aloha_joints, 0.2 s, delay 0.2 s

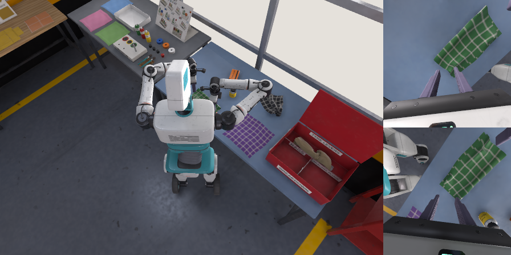R joints 95 49 -94 132 -88 87 6, 322 -168 103, 0 0 -100, 97 -23 0, 50. L joints 104 3 -114 72 112 -73 -21, 505 -8 86, 0 -1 -100, -99 -11 0, 44. Torso joints 354. Base. Camera -618 -163 1489, 48 10 -87, 5 -100 -8
[1.816, 0.056, -1.997, 1.253, 1.947, -1.267, -0.375, 0.35, 1.654, 0.859, -1.648, 2.310, -1.536, 1.526, 0.105, 0.39, 0.354, 0.000, 0.000, 0.000]

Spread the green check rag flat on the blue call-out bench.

[1.814, 0.021, -2.048, 1.239, 1.974, -1.220, -0.118, 0.35, 1.654, 0.859, -1.647, 2.310, -1.536, 1.525, 0.106, 0.39, 0.354, 0.000, 0.000, 0.000]
